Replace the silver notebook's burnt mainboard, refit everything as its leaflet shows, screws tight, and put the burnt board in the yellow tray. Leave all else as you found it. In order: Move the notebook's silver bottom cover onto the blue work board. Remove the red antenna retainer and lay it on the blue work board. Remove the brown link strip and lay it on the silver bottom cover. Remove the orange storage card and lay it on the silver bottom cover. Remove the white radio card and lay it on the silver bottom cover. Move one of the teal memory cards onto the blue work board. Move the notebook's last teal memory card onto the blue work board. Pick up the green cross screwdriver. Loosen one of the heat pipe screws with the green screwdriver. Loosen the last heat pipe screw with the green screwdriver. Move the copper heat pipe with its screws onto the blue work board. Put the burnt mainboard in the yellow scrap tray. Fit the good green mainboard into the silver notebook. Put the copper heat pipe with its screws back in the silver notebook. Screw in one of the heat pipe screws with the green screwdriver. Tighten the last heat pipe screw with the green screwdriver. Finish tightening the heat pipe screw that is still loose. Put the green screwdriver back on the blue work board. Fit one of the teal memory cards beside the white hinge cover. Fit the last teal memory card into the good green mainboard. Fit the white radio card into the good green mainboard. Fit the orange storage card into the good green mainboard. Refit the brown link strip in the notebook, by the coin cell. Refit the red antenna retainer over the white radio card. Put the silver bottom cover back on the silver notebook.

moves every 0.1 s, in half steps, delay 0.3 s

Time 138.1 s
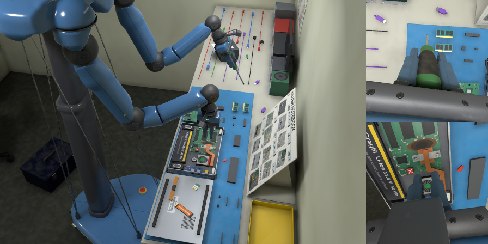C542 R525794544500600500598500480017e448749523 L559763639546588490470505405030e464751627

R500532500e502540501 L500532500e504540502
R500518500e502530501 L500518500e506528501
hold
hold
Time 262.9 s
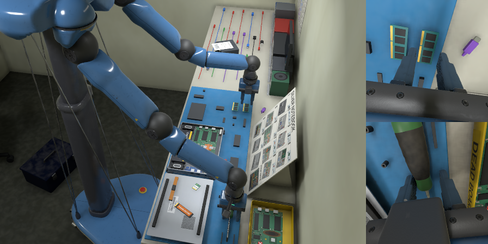C542 R543814457499600500598501480042e477722487 L577804618500600500598500480036e499727619

R500474500 L501540503
R500462500 L501536503
R497454503498502499484 L499522502
R476462520494512504500 L500512500
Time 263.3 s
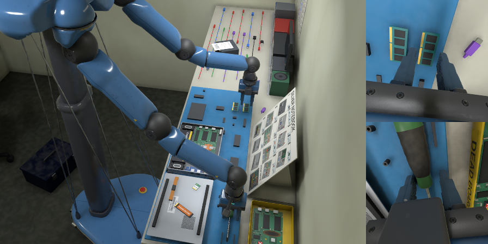C542 R543812457500600500598500480042e476723487 L577807618500600500598500480036e499727619

R455476537487520510500 L498506499500500500492
R440486552484524512500
R429488560484526512500 L499500502
R425490565482526512500
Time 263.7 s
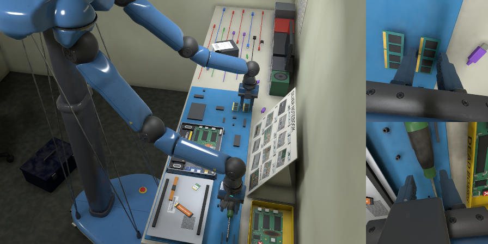C542 R538803461497600495596502472042e467733494 L577812618500600500598500480036e503724619

R425492565482524512500
R425494565483524510500 L500500500501500498497
R427498561481526509500
R437504553479526508500 L498498499500500500500
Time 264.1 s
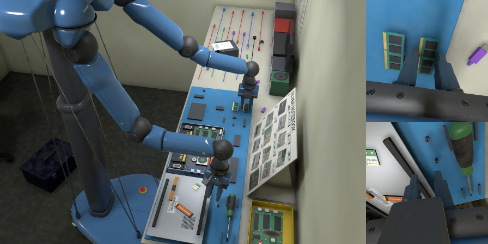C542 R525801473488598484590504456026e457741502 L577812618500600500598500480030e503724620

R452506540481522509500
R472504523489514506500 L500500500
hold
hold
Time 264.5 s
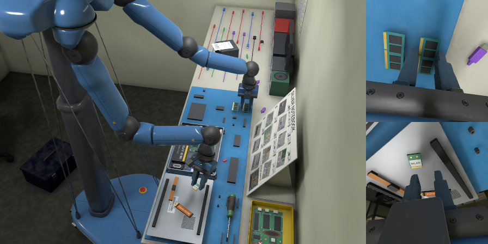C542 R510801485479594473580500440026e444747511 L577812618500600500598500480029e502724619

hold
R500500500 L500496500
L500488500
L500472500
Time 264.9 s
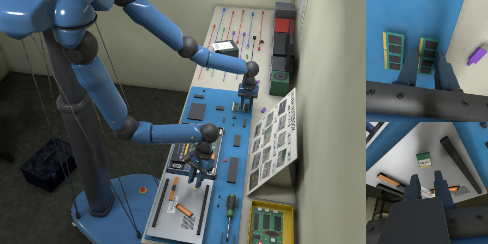C542 R508801487476593471577500436026e443747512 L577812618500600500598500480029e502724619

L495460496
L480468476
L461486454
L447494437
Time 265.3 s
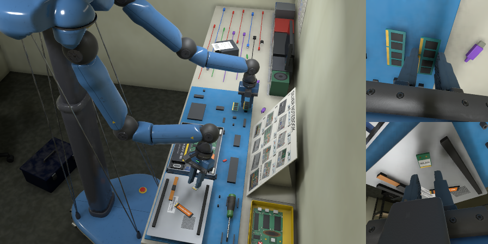C542 R508801487476593471577500436026e443747512 L577808618500600500598500480029e501726619

L439496427
L436498423
L434498422
L436500423
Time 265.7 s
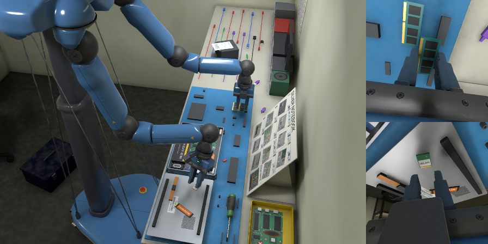C542 R508801487476593471577500436026e443747512 L568804607500600500598500480029e491734616

L436500423
L438500424
L436502423
L436504423
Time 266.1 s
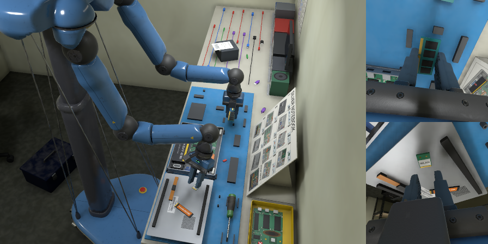C542 R508801487476593471577500436026e443747512 L554804590501600500598500480029e478741611

L439504425
L447506437
L460508452
L478514475
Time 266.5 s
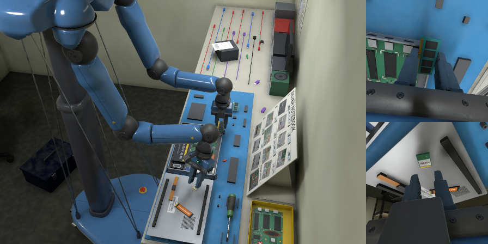C542 R508801487476593471577500436026e443747512 L540804573501600500598500480029e468745607

L493520492
L500518500
L500510500
L500504500
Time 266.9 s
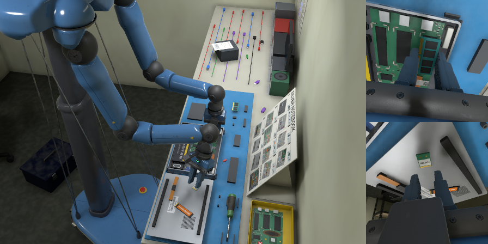C542 R508801487476593471577500436026e443747512 L533808565500600500598500480029e464746605

hold
hold
L500502500
L500506500
